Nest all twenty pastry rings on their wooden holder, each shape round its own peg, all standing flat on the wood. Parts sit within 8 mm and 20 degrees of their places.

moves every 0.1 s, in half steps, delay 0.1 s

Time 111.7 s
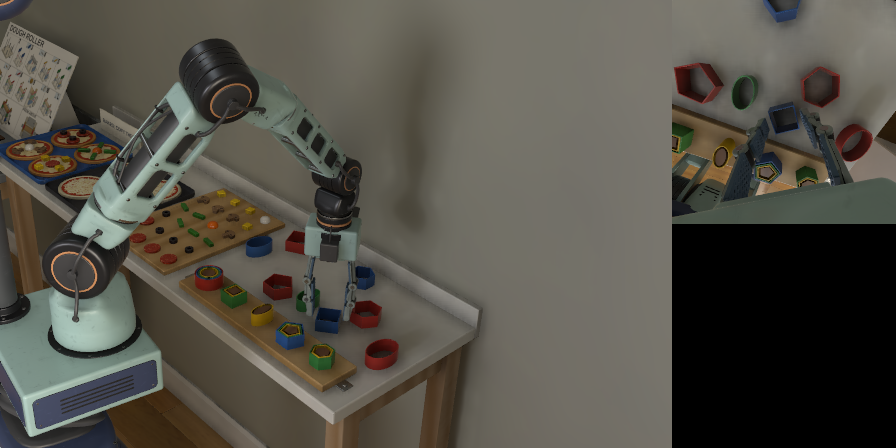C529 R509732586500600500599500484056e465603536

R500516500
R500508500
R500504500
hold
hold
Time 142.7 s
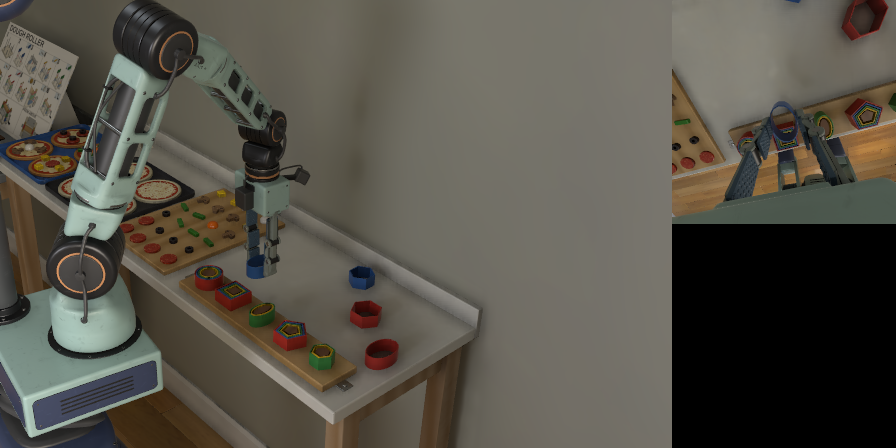C529 R476718602500600501566501425041e440591544

R510520415498496500500
R507520440
R503518466
hold
R500502498
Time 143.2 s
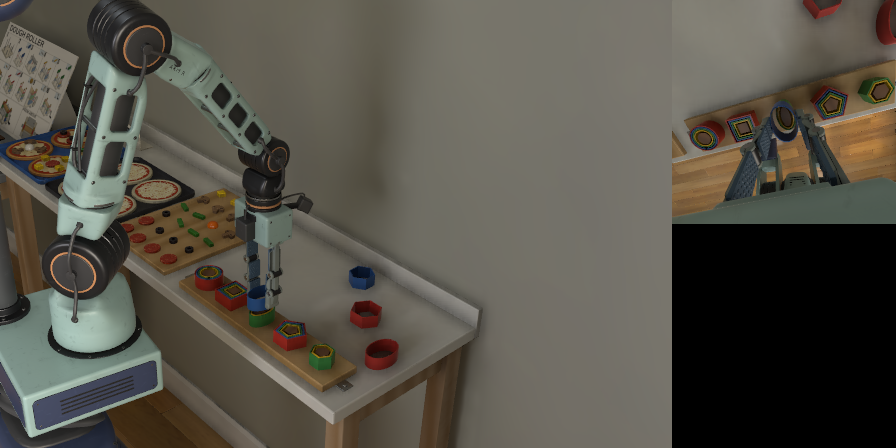C529 R477722583500600500567500426041e434589540

R500500500500498500500
hold
hold
R500504500500498500500
R500508502500496500500
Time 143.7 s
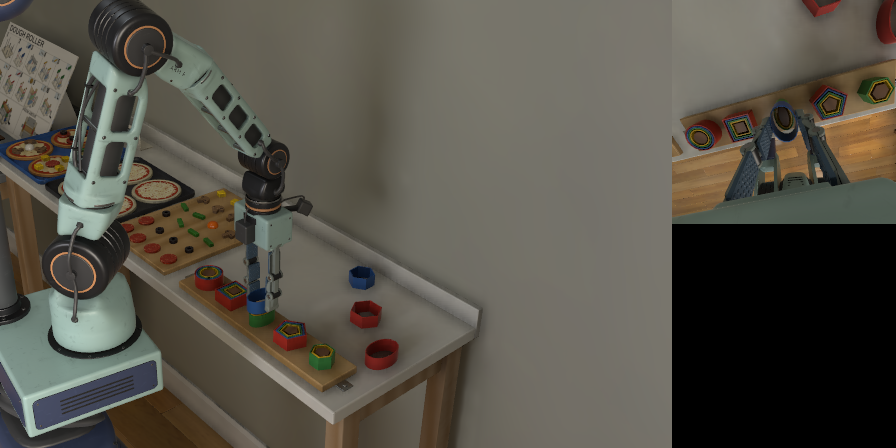C529 R477722583500600500568500427041e434589540

R502516502
R502522500
R500526500
R498526500
R498522500
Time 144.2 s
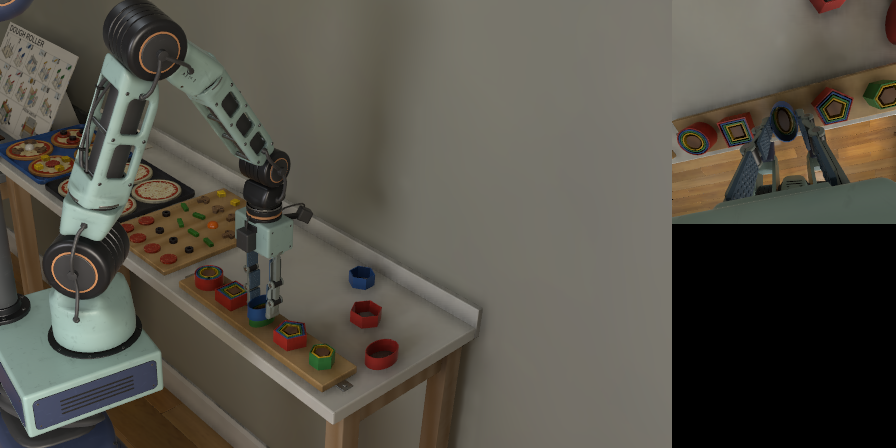C529 R478727583500600500569500428041e440591540

R500516500
R500508500
hold
hold
R500502500500500498510
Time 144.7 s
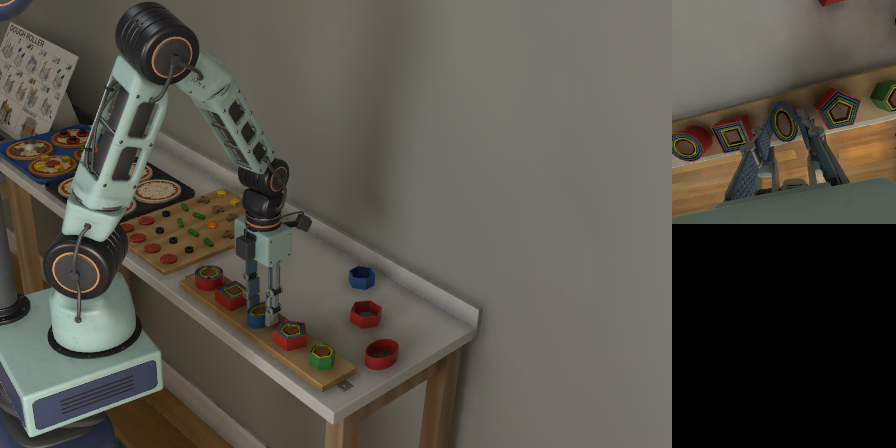C529 R477731583500600500569500428041e443592541

R500502500500500498506
hold
hold
R500486500
R502464500
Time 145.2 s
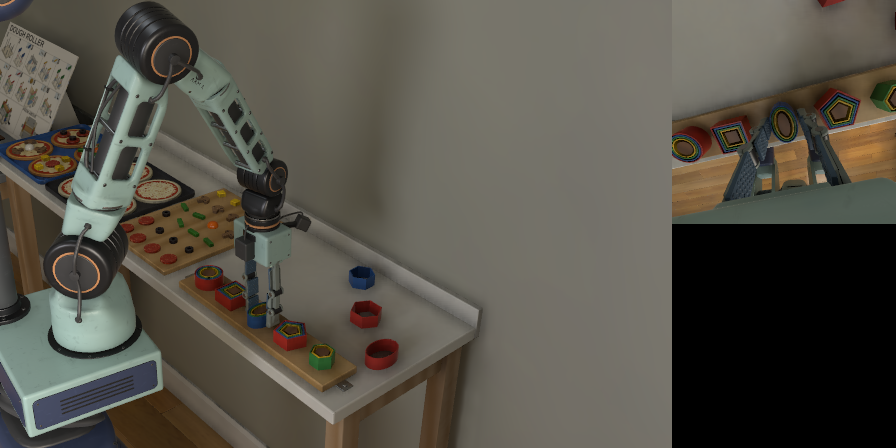C529 R477731583500600500569500428047e443592541

R507456507
R518460518500498502500
R539472534500498502512
R561482554
R574492565500498500500e583532510
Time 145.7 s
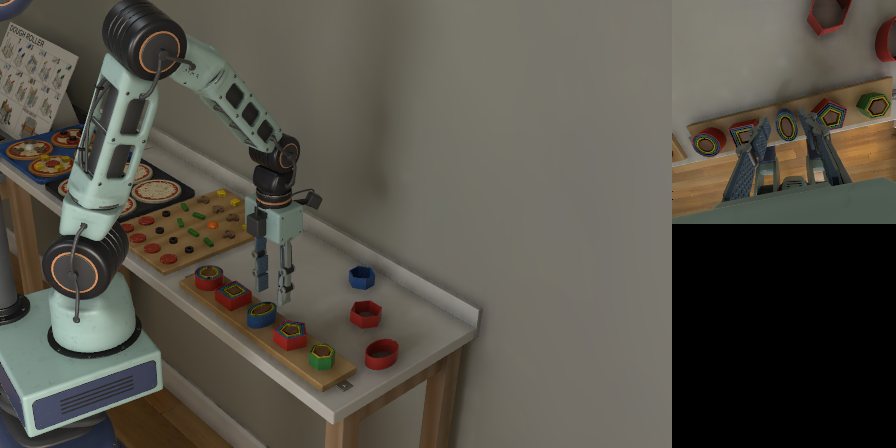C529 R484721588500600500570500428055e439591540

R580498569
R580500569502498500500
R580500571
R580500569500498498500
R580500571
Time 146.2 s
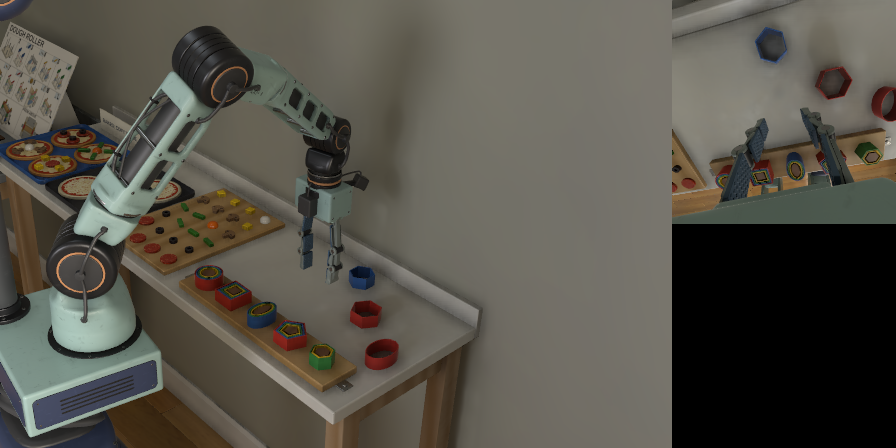C529 R506720607499600500571501430059e461602546

R578506569502498498500
R576518565e557564541
R562524552e545556536
R539524536e528538527
R518516518e513518513
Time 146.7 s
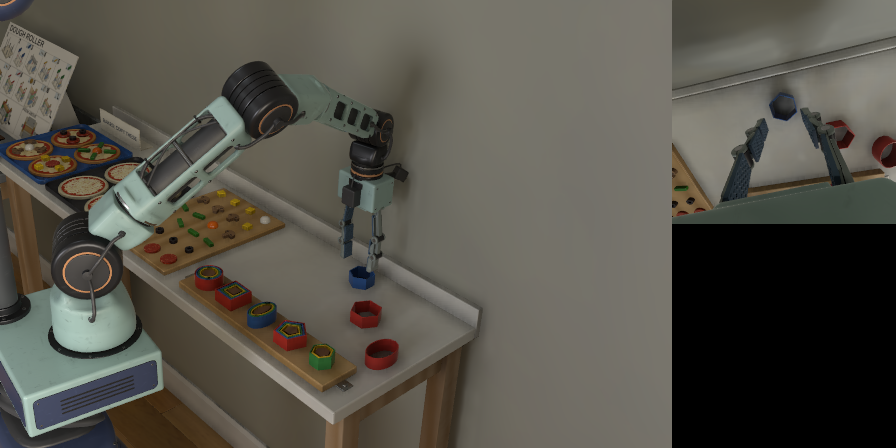C529 R525724624499600500572501430059e477618558

Re502504502
R502500500500498498500
hold
hold
R498514498
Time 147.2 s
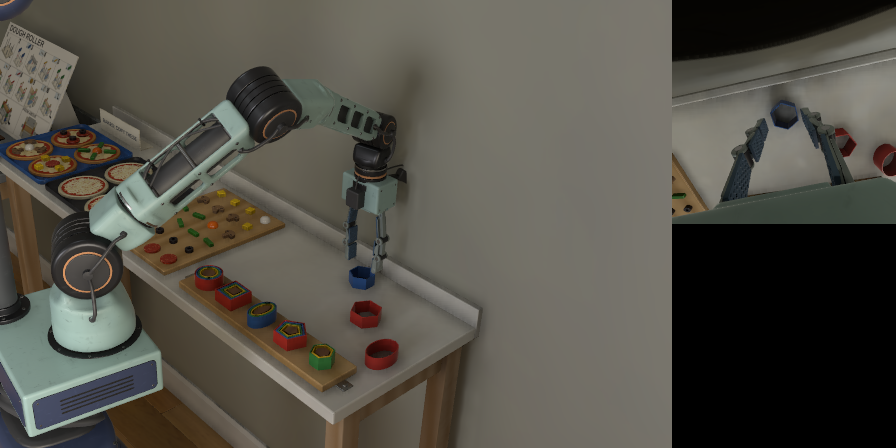C529 R526726625500600500573500431059e479621560

R498528498502502500500
R500534500
R500532500
R500526500
R500518498
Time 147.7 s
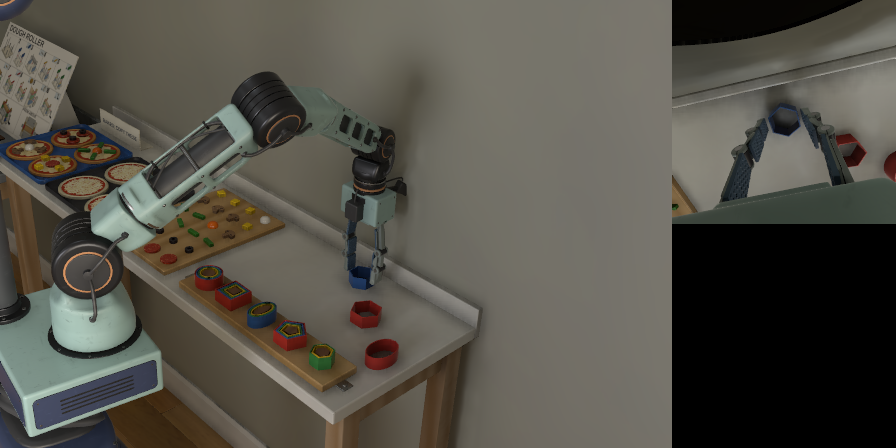C529 R526733625500600500572500431059e481623561

R500510500
hold
hold
R500500500500500500484
hold
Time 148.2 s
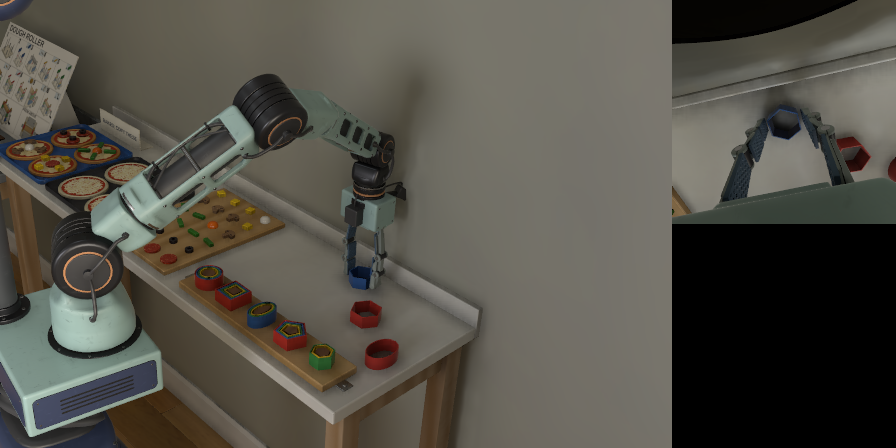C529 R526735625500600500572500431059e481624561

hold
hold
hold
hold
R500500500500500500494
hold
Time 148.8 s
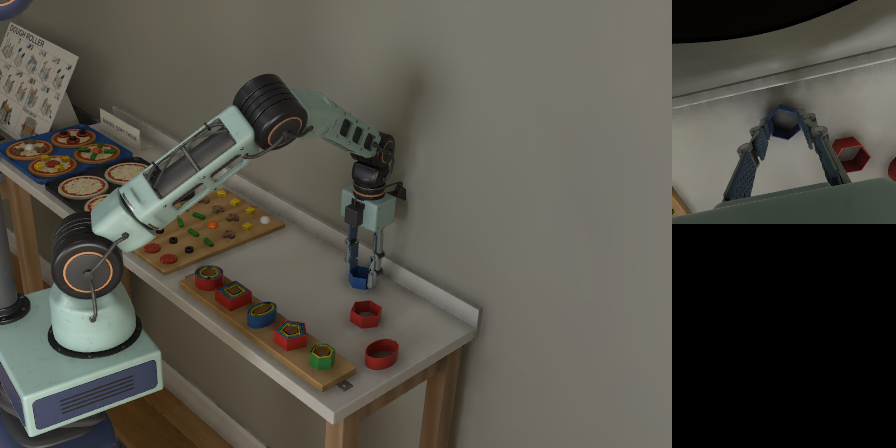C529 R526735625500600500572500431047e481624561

hold
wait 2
R500476500
R498454496
R495446484500494498500
R491454465500490500500
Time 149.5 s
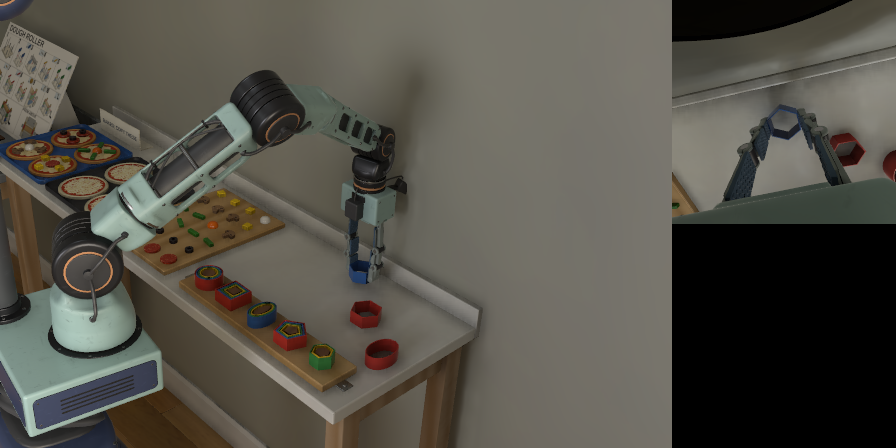C529 R526730625500600501572500431047e480622560

R482460436500486500500
R476466411498484500500e468452431
R473472401498482502500e464454429
R473478399500482502500e460456434
R473486399500484502500
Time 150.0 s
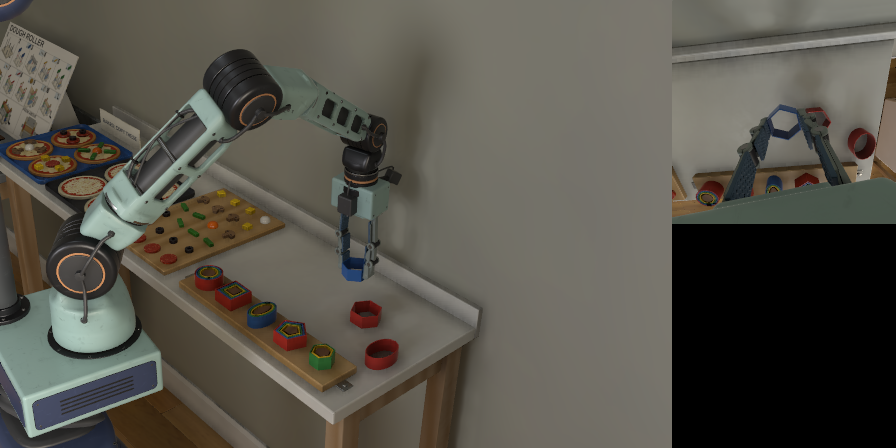C529 R521719606501600501581500441047e471609545

R473494399498484502500
R473500401498482502500
R473500399498482500500
R473500399500484500500
R473502399498484502500
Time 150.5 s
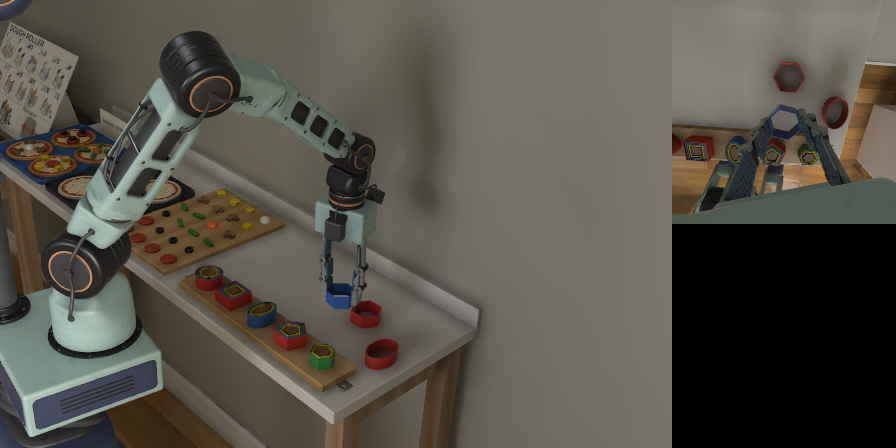C529 R513717579501600501589500455047e457599531

R474512405498484502500
R476522411498484500500
R483522438500486500500
R491518465498490500500
R497512488498494500500
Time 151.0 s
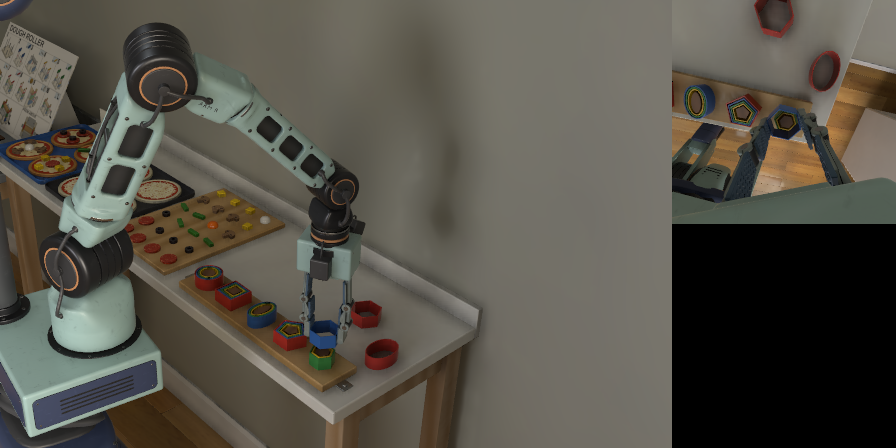C529 R507721554500600501595500469047e447595522

hold
hold
R500504498e505504492
R498508498500502502500
R498514500
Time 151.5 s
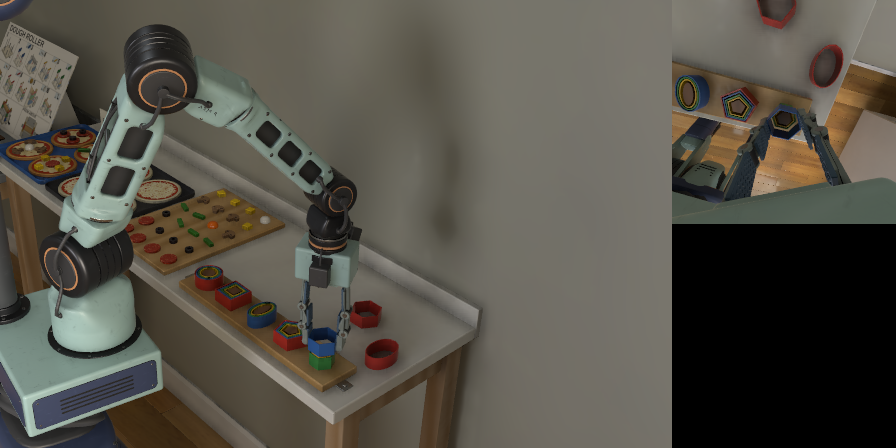C529 R506723553500600500596500472047e448595521

R500520502
R500526500
R500528500
R500522500
R500514500
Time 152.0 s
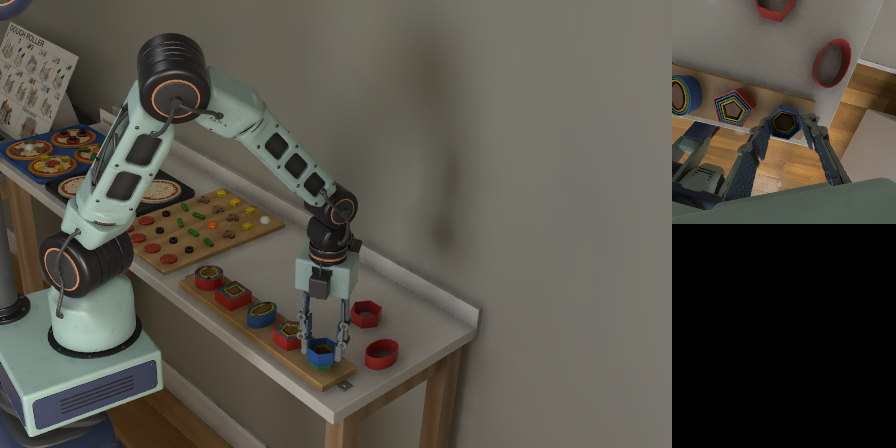C529 R506729553499600500596501471047e452598520

R500506500
hold
hold
R500502500500500500510
R500502500500500500506
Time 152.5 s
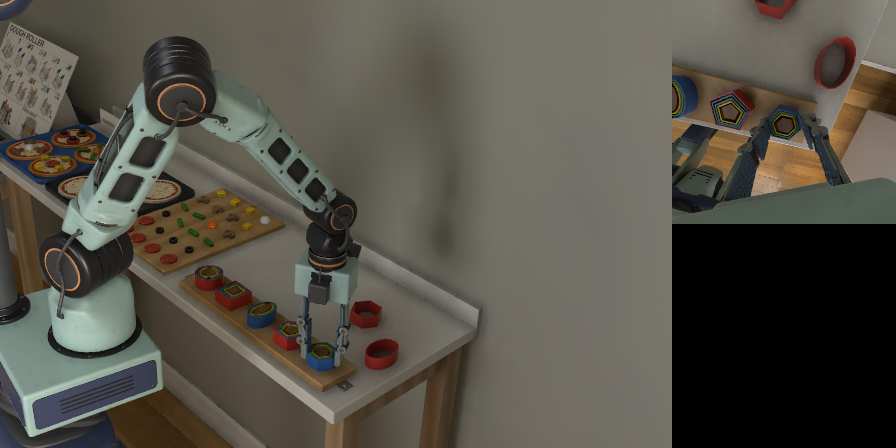C529 R506731553500600500596500471047e454598520

hold
hold
R500486500
R500464500
R503458506
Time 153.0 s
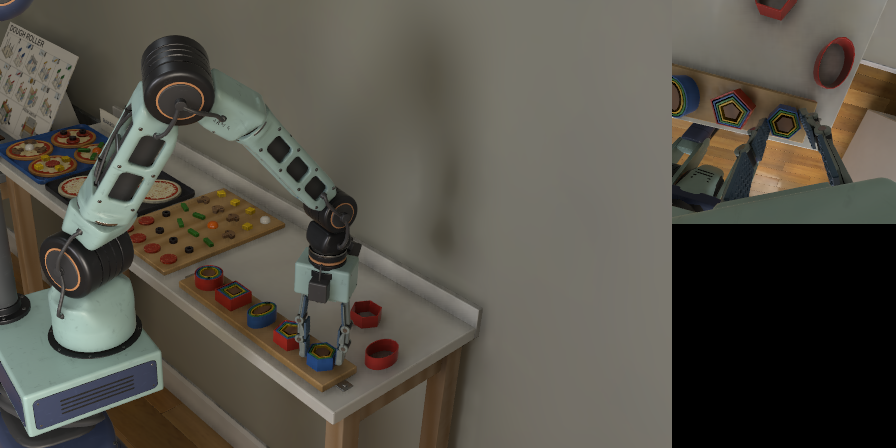C529 R506729553499600500596501471053e453598520

R510468519
R521480538500500500513
R533488559
R540492574
R541498580
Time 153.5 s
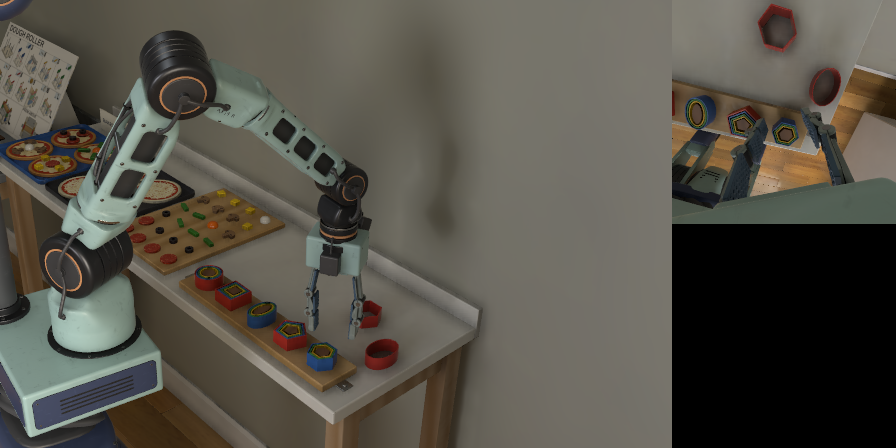C529 R512722563500600500596500471066e453597523

R541500580e556532523
R543500580
R541506576
R538514574
R531518561
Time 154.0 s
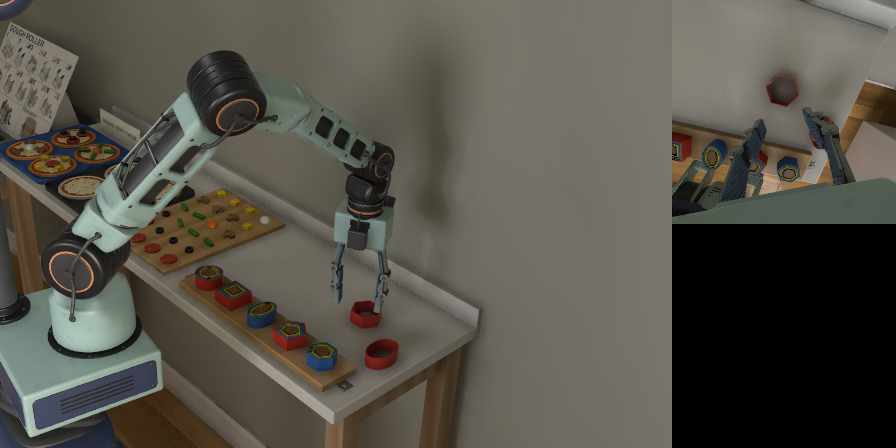C529 R523723584499600499596500471066e468606531

R521518538
R510512519
hold
hold
hold
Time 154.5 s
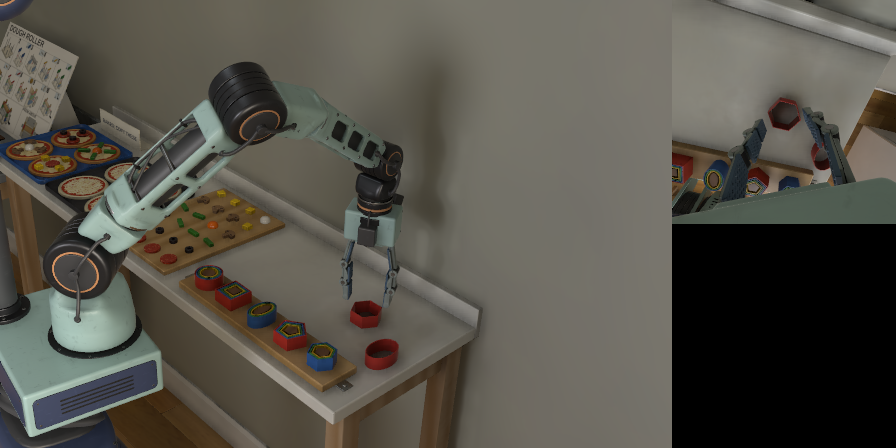C529 R527726592500600500596500471066e475612537

hold
R500514500500498500500
R500526500
R502534500502498500500
R500532500
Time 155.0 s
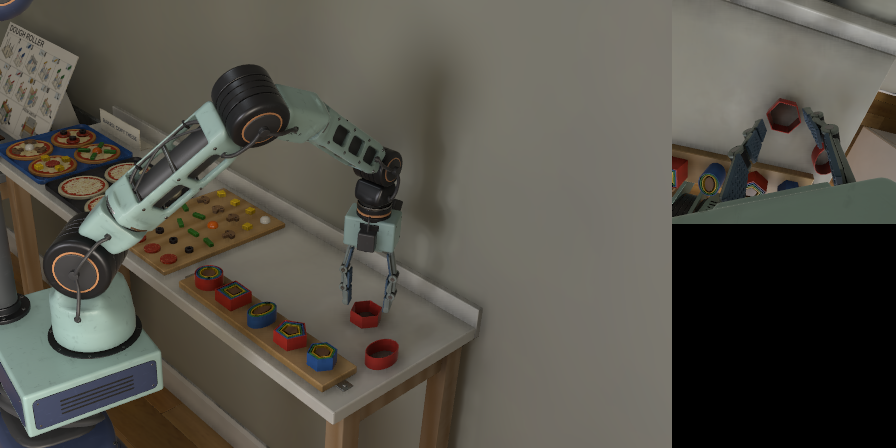C529 R527730592500600500596500472066e476613538

R500526500
R500518500
hold
R500502500
R498500500500500500484
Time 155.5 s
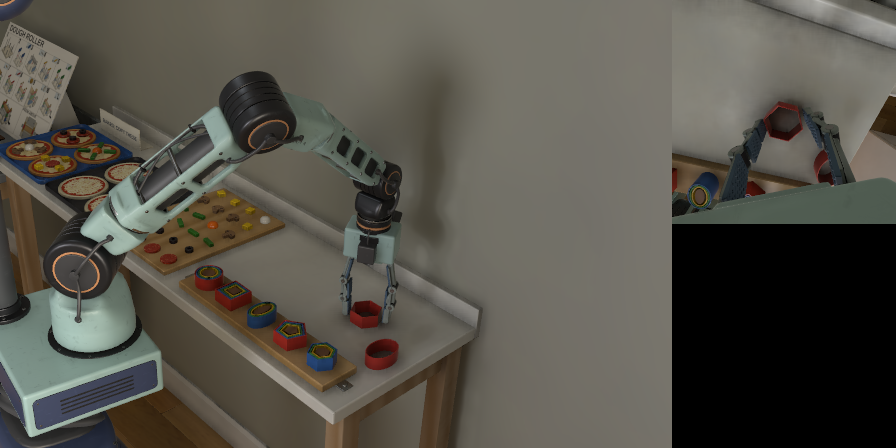C529 R527735592500600500596500472066e478615538

hold
R500500500
hold
hold
hold
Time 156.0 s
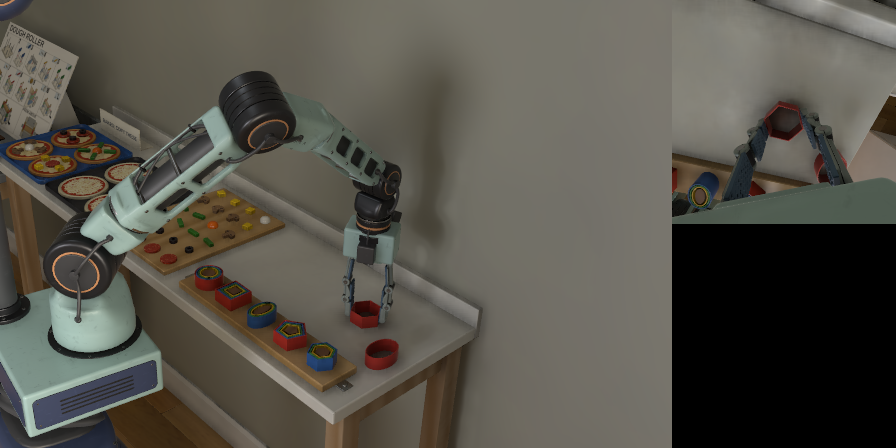C529 R527735592500600500596500472054e478615538

R500500500500500500494
hold
hold
R500478500
R498456498
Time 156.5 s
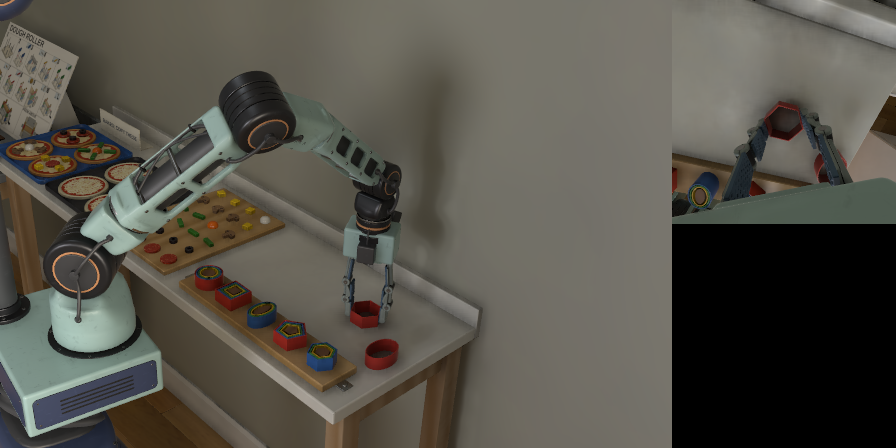C529 R527734592500600500596500472054e478615538

R493450487
R486456473e470472475
R474462450e459466464
R464468431e447460459
R459476422500502500500e441460461
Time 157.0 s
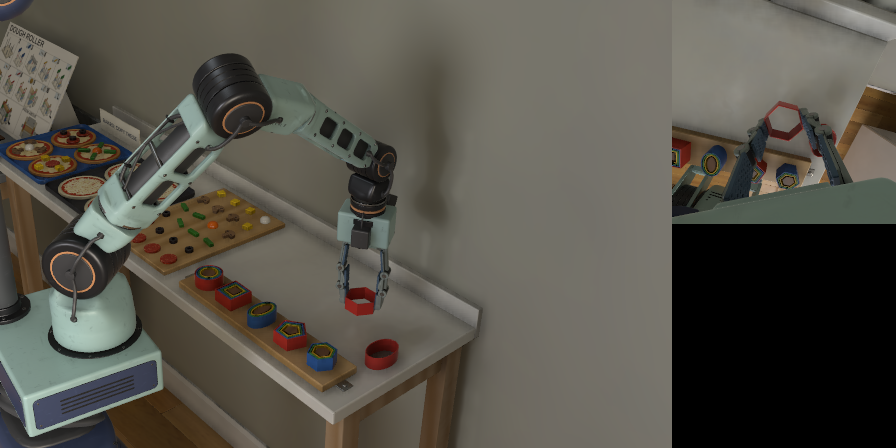C529 R523722583500600501596500472054e470607533

R459484422
R457492420
R459500420498500502500
R460508426
R464514433498502502500
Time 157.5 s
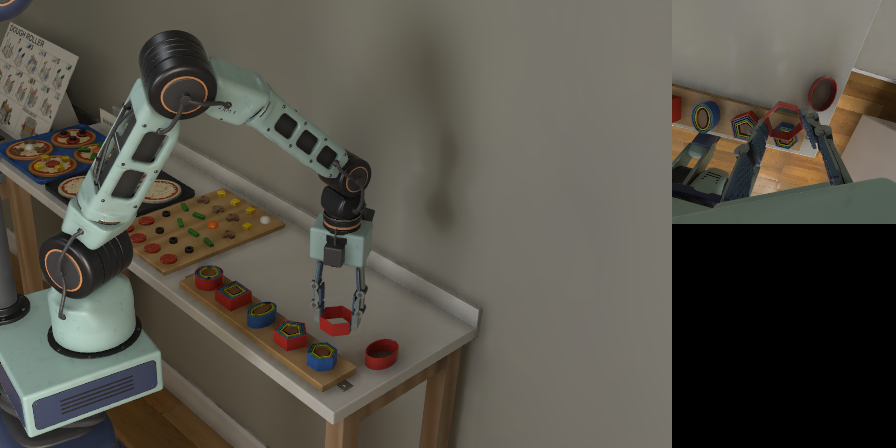C529 R511719562501600501596500471054e453597524

R474514450
R486512473
R495508490
hold
R500500500
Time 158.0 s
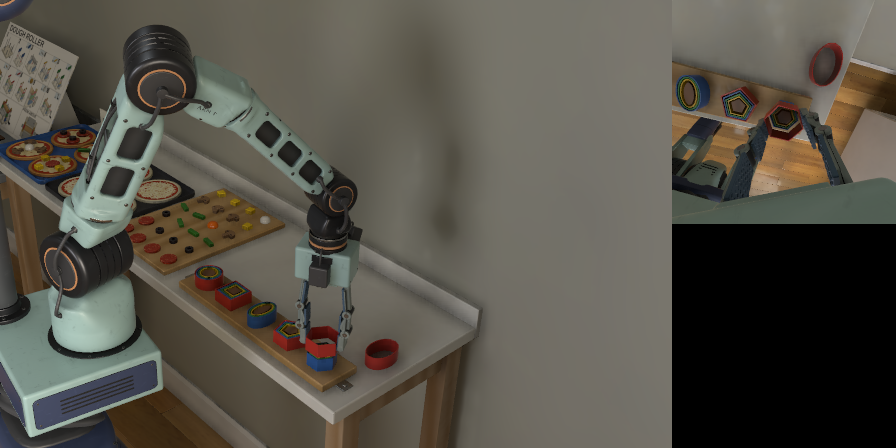C529 R506722552500600500596500470054e447595521

hold
R500500500
R500504500
R498508500500498500500
R498514500
R500520500
R500526500
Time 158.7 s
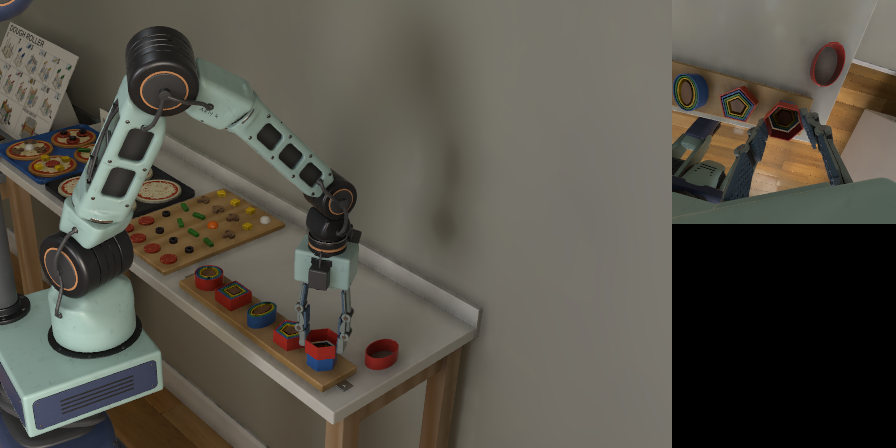C529 R506724552500600500596500471054e448596521

R500528500
R500522500
R500514500
R500506500
hold
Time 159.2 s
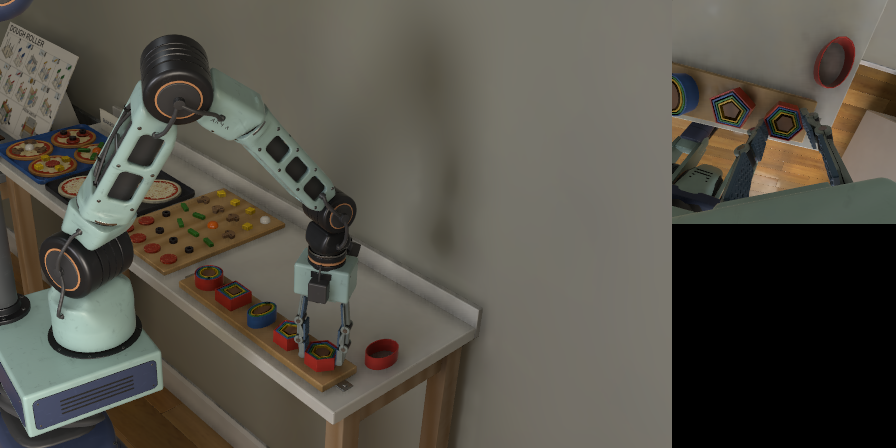C529 R506730552500600500596500471054e453598521

hold
hold
R500500500500500500510
R500500500500500500506
hold
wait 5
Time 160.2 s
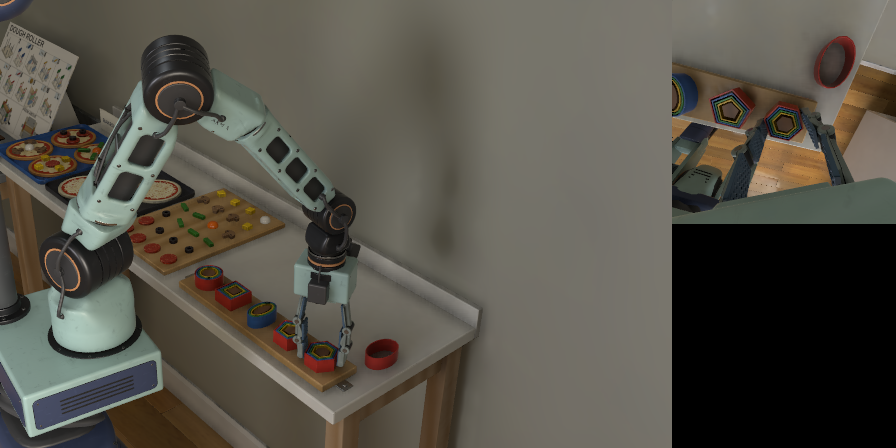C529 R506731552500600500596500471060e453598521

R500496500
R500478500
R502460500e472486497
R512464503500508500500
R524480506500520500500
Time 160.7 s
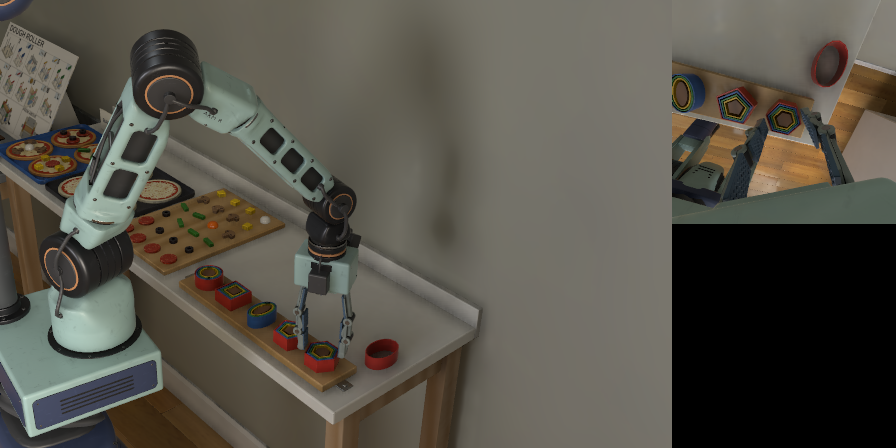C529 R506725552500600500596500471060e450596521

R543492516500526500500
R562492522500530500500
R570496522500532500500
R570500522500532500500
R566508522500532500500
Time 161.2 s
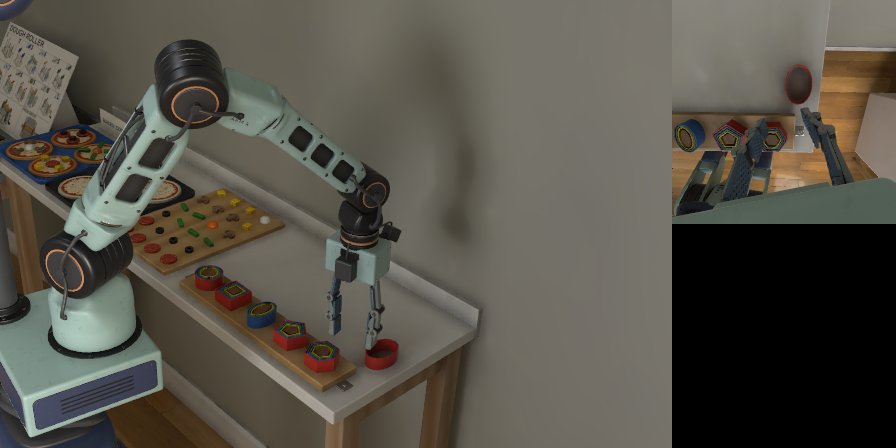C529 R521722557500600500584500446060e457600522

R562514520500530500500
R545514514500524498500
R525512508500518498500
R508506503500510498500
hold
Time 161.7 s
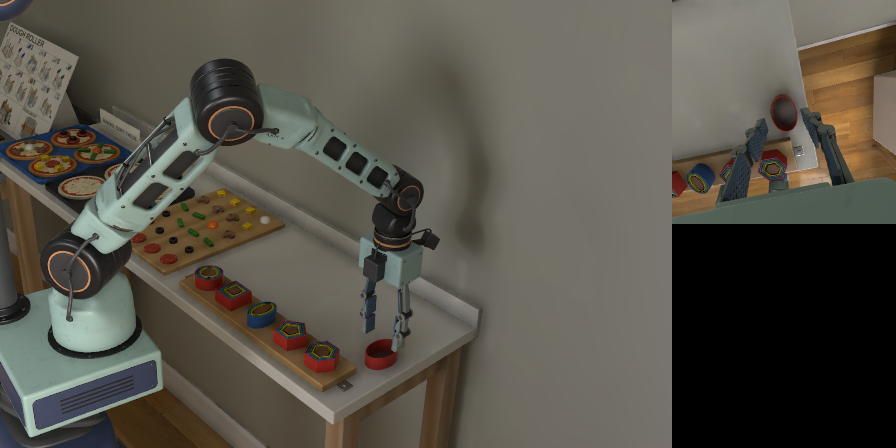C529 R533726561499600500570500428060e469607526

hold
hold
R502514500
R502528500502502500500e515514491
R500534500
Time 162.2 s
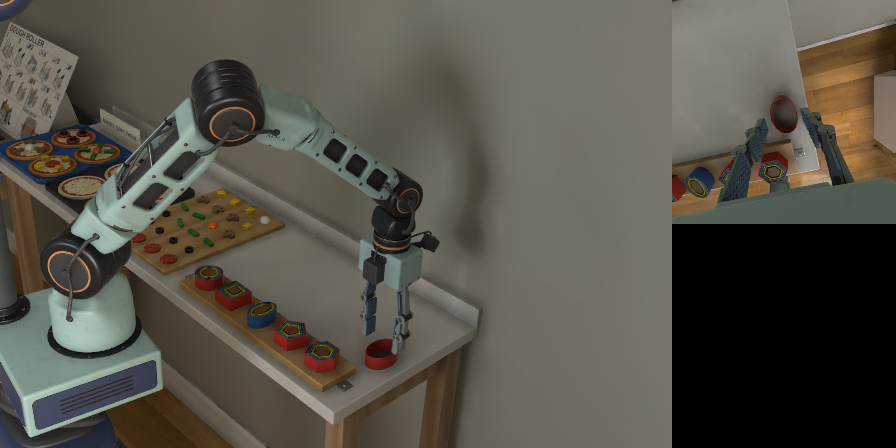C529 R533728561500600500569500428060e469608526

R500532498
R500526502
R500518500
R500510500
hold
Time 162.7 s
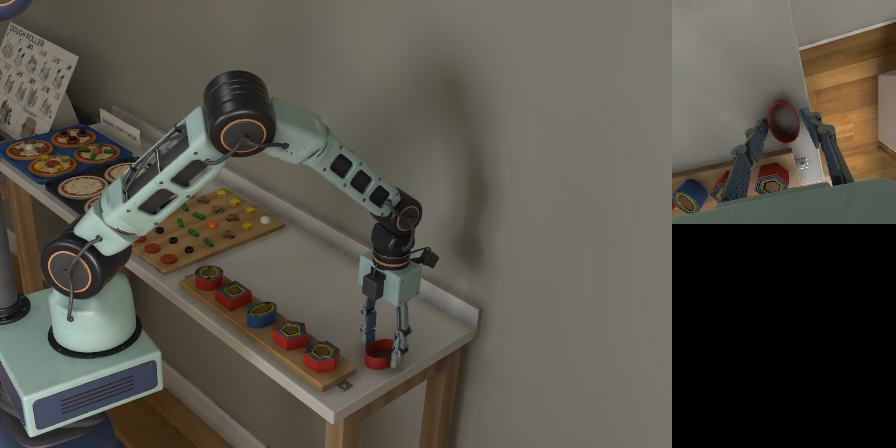C529 R533735561500600500569500427060e473611525

R500502500
R500500500500500500484
hold
R500500500
hold
